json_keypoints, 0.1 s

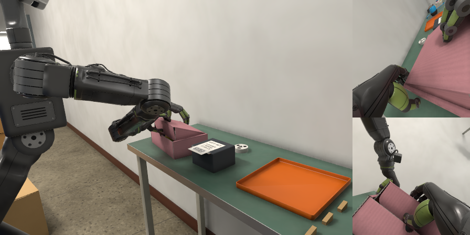R 496 24 110, 81 14 -58, 57 11 82, 38, tips 14 21 124, 21 75 125, 4 74 125, -13 70 122, -27 72 109. L 622 113 52, 12 -13 -98, -67 72 -18, 50, tips 15 -14 124, 20 -80 125, 4 -79 125, -12 -80 122, -28 -82 109. Base. Camera 28 -983 435, 45 85 -26, 87 -49 -8
{"right": {"points": [399.0, 7.5, 178.8, 479.2, 20.7, 85.8, 512.2, 26.8, 133.3], "thumb": [14.2, 21.0, 123.8], "index": [21.1, 74.6, 125.3], "middle": [4.3, 73.7, 125.0], "ring": [-12.5, 70.5, 121.9], "little": [-27.2, 72.4, 109.3]}, "left": {"points": [606.7, 128.8, 170.2, 598.2, 138.4, 45.8, 645.0, 88.2, 58.4], "thumb": [15.2, -14.5, 124.2], "index": [20.5, -79.6, 125.3], "middle": [4.2, -78.8, 124.9], "ring": [-12.4, -79.6, 121.6], "little": [-27.6, -82.0, 109.3]}, "base": [0.0, 0.0, 0.000]}

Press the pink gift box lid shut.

{"right": {"points": [397.7, 7.2, 173.0, 483.9, 21.6, 88.0, 507.3, 25.9, 123.2], "thumb": [16.2, 26.7, 123.7], "index": [21.1, 71.6, 125.3], "middle": [4.3, 70.7, 125.0], "ring": [-12.5, 69.2, 121.8], "little": [-27.2, 70.4, 109.3]}, "left": {"points": [606.4, 128.9, 170.0, 598.2, 138.2, 45.8, 644.3, 88.5, 58.2], "thumb": [15.4, -15.1, 124.2], "index": [21.4, -77.7, 124.5], "middle": [4.1, -78.3, 124.9], "ring": [-12.4, -79.8, 121.7], "little": [-27.4, -82.4, 109.2]}, "base": [0.0, -0.1, -0.001]}
